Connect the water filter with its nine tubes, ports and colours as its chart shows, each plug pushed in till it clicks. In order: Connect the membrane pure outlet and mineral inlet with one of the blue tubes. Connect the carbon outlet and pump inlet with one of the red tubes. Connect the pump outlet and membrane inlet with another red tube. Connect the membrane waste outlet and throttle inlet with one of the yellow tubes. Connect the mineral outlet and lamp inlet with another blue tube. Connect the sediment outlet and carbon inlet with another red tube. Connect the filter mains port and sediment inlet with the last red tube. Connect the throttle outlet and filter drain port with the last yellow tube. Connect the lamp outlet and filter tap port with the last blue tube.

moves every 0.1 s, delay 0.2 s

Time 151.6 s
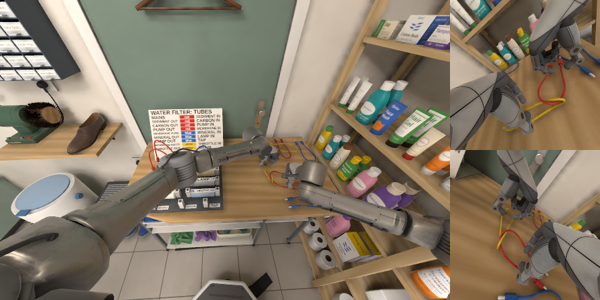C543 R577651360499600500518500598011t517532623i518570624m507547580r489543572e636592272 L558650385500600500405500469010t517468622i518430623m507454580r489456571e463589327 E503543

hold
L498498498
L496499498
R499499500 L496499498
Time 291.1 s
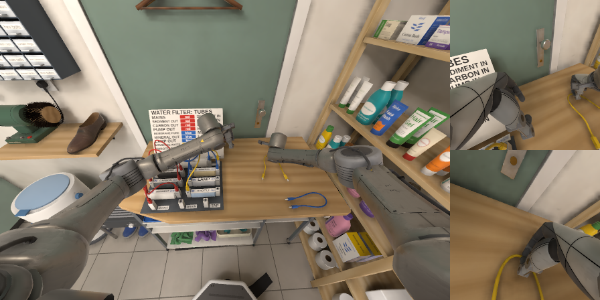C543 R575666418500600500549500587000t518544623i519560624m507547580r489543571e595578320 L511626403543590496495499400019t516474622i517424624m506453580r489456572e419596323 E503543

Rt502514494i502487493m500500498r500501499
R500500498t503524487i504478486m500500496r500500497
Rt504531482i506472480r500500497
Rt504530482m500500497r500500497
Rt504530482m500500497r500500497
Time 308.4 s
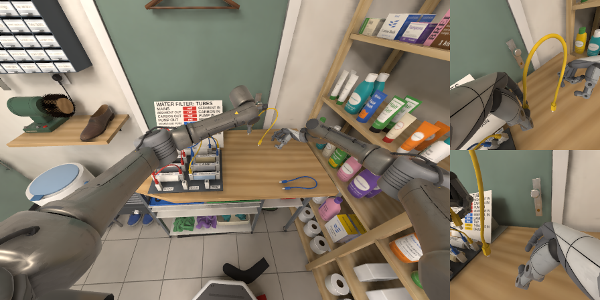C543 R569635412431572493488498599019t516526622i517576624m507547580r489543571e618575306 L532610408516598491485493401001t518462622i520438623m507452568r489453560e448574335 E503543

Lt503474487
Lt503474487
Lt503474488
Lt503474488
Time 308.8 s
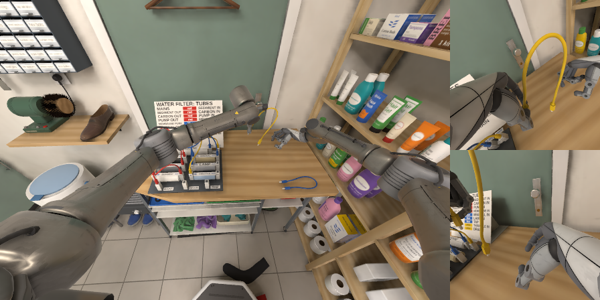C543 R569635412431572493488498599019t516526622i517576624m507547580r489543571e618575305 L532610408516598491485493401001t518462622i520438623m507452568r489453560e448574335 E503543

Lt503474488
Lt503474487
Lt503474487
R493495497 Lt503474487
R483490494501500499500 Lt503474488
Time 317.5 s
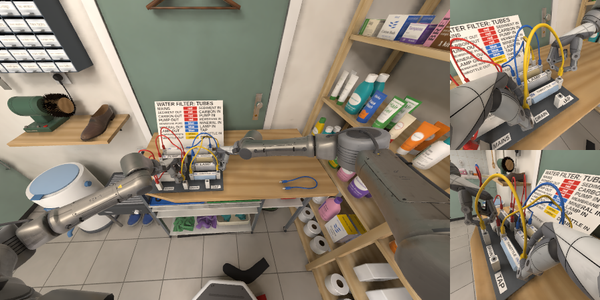C543 R492642375467588467432502574001t518538622i520562623m507548567r489547560e593565325 L451642359542590491487496401001t518461622i520438623m507452568r489453560e366600273 E503543

R501503499 L501504499t503473487
R501504498 L501504499t503473487
R501503498 L501504499t503473487
R501503498 L502504499t503473487
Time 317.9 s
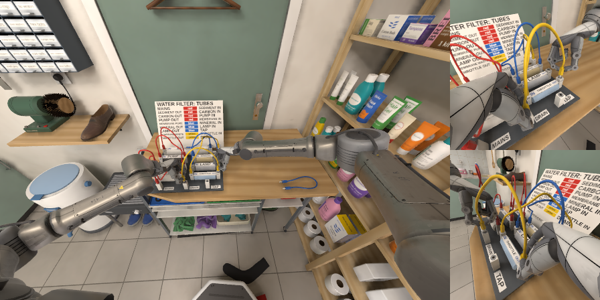C543 R492644375467588467432502574001t518538622i520562623m507548567r489547560e593566325 L451644360542590491487496401001t518461622i520438623m507452568r489453560e367601272 E503543

R501503498 L501504499t503473487
L501503499t503473487
R501502499 Lt503473487
Lt503473487
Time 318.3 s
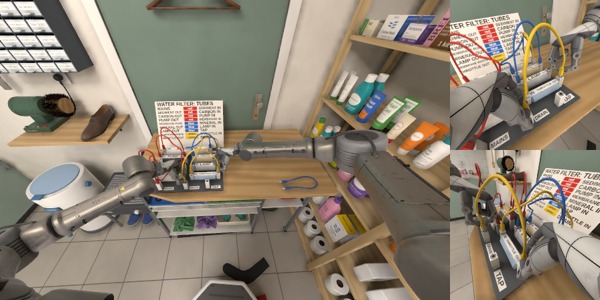C543 R492645376467588467432502574001t518538622i520562623m507548567r489547560e592567325 L451645360542590491487496401001t518461622i520438623m507452568r489453560e367602272 E503543

Lt503473487
Lt503473487
Lt503473487
Lt503473487
Lt503473487
R501503498 L501504499t503473487
R501505498 L501506499t503473487
R501507498 L501508499t503473487
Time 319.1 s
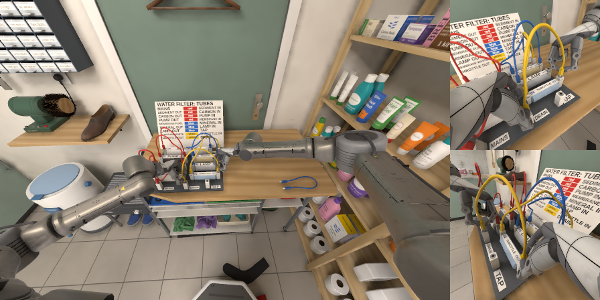C543 R492645376467588467432502574001t518538622i520562623m507548567r489547560e592567325 L451645360542590491487496401001t518461622i520438623m507452568r489453560e367602272 E503543

R501508499 L500508499t503473487
R501509498 L500510499t503473488
R501511498 L501512500t503473488
Lt503473488
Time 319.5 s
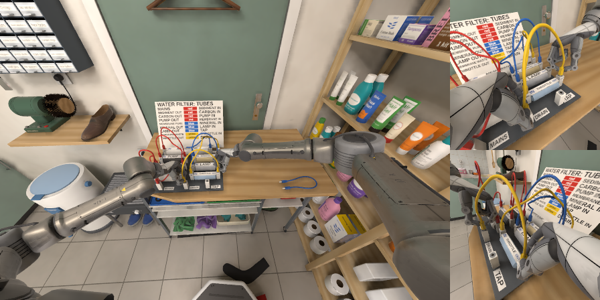C542 R492647376466588468432501574001t518538622i520562623m507548567r489547560e592569325 L451647361542590492487497401001t518461621i520438623m507452568r489453560e367603272 E503543

R501509499 Lt503473488i504525484
Lt503473488
L500507499t503473488
Rt505522490i503480489 Lt503473488
R501503498t502509497i501492497 L500504499t502480492i503518489m500500502r500501502
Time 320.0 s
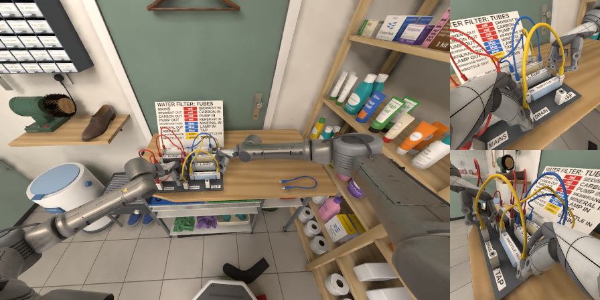C542 R492648376466588468432501574001t518538621i520562623m507548567r489547560e591570325 L451648361542591492487497401001t518462622i520438623m507452568r489453560e368604273 E503543

R501500498t500499500i500500501e499497501 L500501499t500497498i500502497m500501506r500501505
R501499499i500501500 L500500499t498510500i498488500m500503509r500503509
Rt500499500 Lt498513501i498486501m500501505r500501508
Rt500499500i500501499 Lt498513501i498486502m500500502r500501508
Rt500498500i500502500 Lt499506501i499495501m500499504r500501506
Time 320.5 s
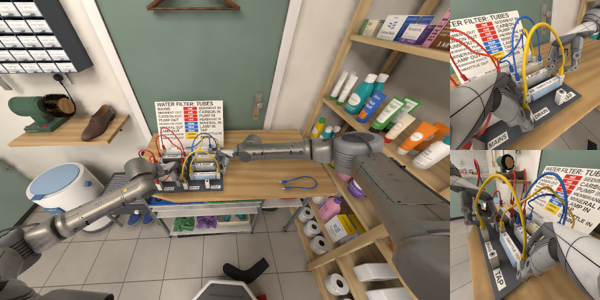C543 R492648376467588467432502574003t517537622i520564624m507548567r489547560e591569325 L451648360541591491487496401003t517464621i519435622m507453574r490455565e368604271 E503543

Rt499495500i499506500m500499503r500499503 Lt500501500
R501498498m500498507r500498506 Lt500499500i500501500r499500502
R503494500t500498501i499503500m500498508r500497507 L500498499
R506488503m499500507r500498507 L499495499
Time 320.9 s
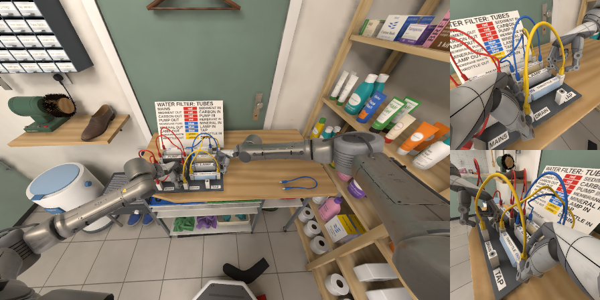C543 R492648375467588467432502574007t517534622i520567624m507548568r489547561e592569324 L451648360542591491487496401021t515476622i517423624m507453579r490457574e368604271 E503543

R512477508i499500500m499501506 L495490500r500499499
R519465512499502499500r500500503 L491485501
R525452509498509496500 L487478501r500500498
R530443502497516492500e524446496 L485472501r501500499
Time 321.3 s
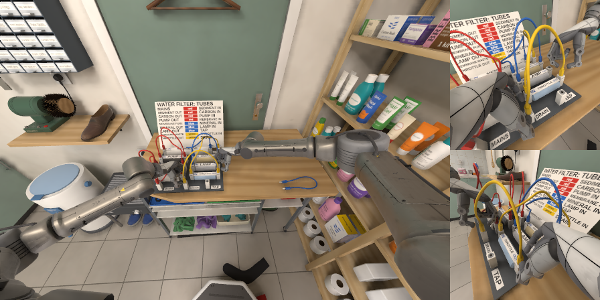C543 R495643377467588467433502574010t517532622i518570624m507547578r489543570e594566324 L450646360542590491487496401020t516475622i517424624m507453580r489457574e367602271 E503543

R533438497496521489500e524441492 L488463501r501500499e492484504
R534437494495524488500t500499500e521445489 L494457501e488471510
R536440494495525489500e519450486 L501454501
R539444494495525489500e516452484 L506453504
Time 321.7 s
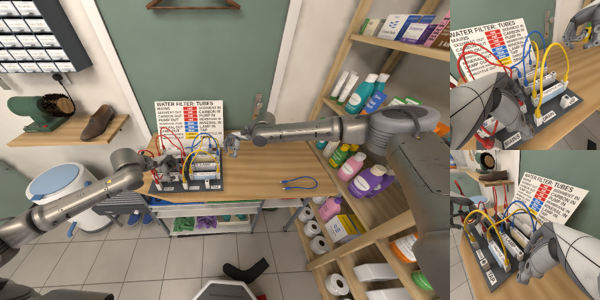C543 R507621380469590470450511586010t517532622i518570624m506547579r489544571e604546322 L444635361542590491487496401020t516475622i517424624m507453580r489456572e362594271 E503543

R545454494495524489500e514458483 L516459510500501500500
R550463493496525489500 L525466517500503499500
R558476492496525489500 L533477522500504499500
R564486492496525489500 L537486525500504500500
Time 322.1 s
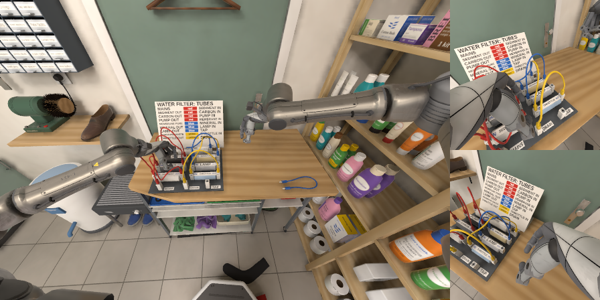C543 R526596378474593476491522597011t516531622i518570624m506547579r489544571e615522312 L448615364542590491486496401020t516475622i517424624m507453580r490456572e361582283 E503543

R569494491496525490500e520487478 L539493527501504500500
R571498491497526490500e519489478 L540497527501504500500
R571500490498526490500e518492478 L540499526501504499500
R571500490498526491500e517495479 L539499526501504499500
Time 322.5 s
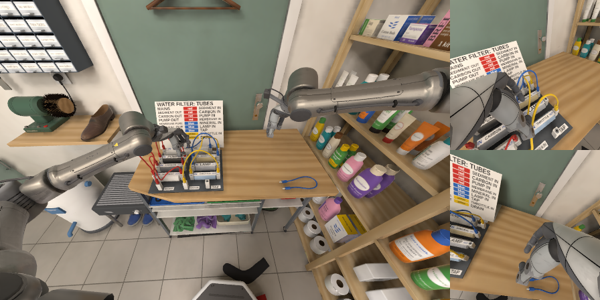C543 R552591374478596481531525592011t516531622i518570624m506547579r489544571e624516301 L463610375542590488480496402020t516475622i517424624m507453580r490456572e373585299 E503543

R570502490498526491500e515498482 L539499527501504499500
R567507490498527491500e512501486 L539499527502504500500
R562517491499527491500 L539500527502504500500
R556527492499527492500 L538500527501504499500
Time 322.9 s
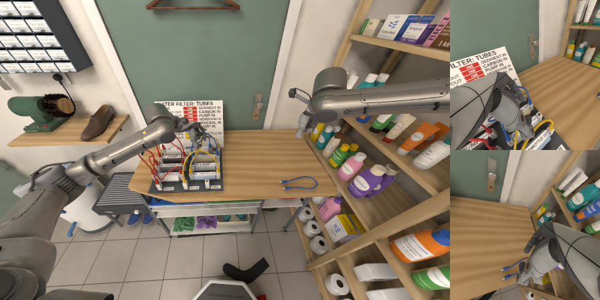C543 R578591372483597486562522576011t516531622i518570624m506547579r489544571e630514293 L477610385542590485474496404020t516475622i517424624m507453580r490456572e384586310 E503543

R547538493500527492500 L538500527501504499500
R539548494500526493500e497522514 L537501527502503499500
R533556495501526493500e493527520 L536506526502503499500
R530559495501525493500e492531521 L533511524501503499500
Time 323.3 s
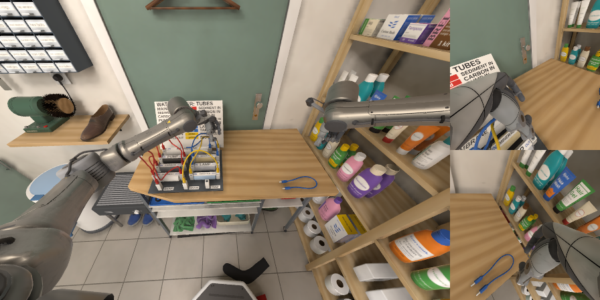C543 R602601369488599491588515545011t516531622i518570624m506547579r489544571e634519290 L494610397541589483467497406020t516475622i517424624m507453580r490456572e401585322 E503543

R527559494502525494500e491535521 L528519520501502499500
R524557495502524495500e489537521 L522526516501502499500
R520555495502523495500e487539521 L514528510
R516550496503521496500e487537518 L506527505
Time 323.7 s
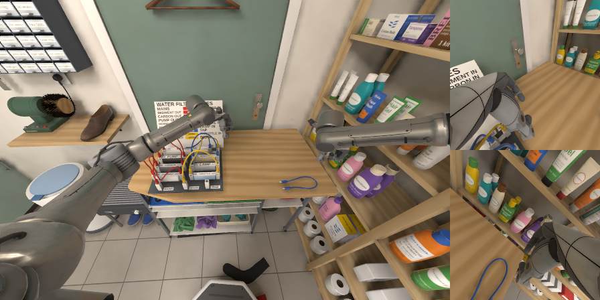C543 R616625367494600495599506510011t516531622i518570624m506547579r489544571e631530297 L508615407541589481462497407020t516475622i517424624m507453580r490456572e417584328 E503543

R509539496503516497500e487530515 L500522501e508508498
R503526497502511498500 L499514499e506507498
R500512498 L498506498
hold
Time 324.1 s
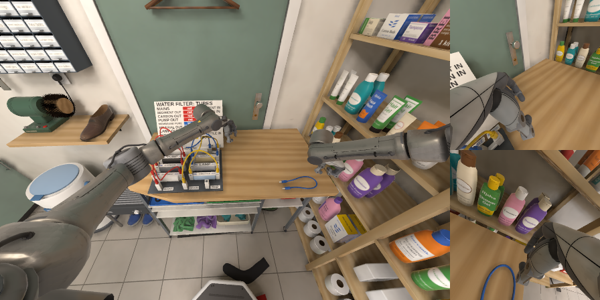C543 R623647366498600500598502480011t516531622i518570624m506547579r489544571e627544303 L513626410541589480461498408020t516475622i517424624m507453580r490456572e424587328 E503543

hold
L499499499
hold
hold
